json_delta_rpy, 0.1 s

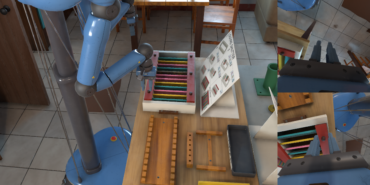R 245 -184 121, 0 -1 -100, -88 48 0, 28. L 352 332 146, 6 2 -100, 24 97 4, 20. Base. Camera -153 -1275 1118, 23 71 -66, 93 -35 -6

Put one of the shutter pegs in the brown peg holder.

{"base": {"forward": 2.3, "left": 1.4, "turn_left": 0.2}}
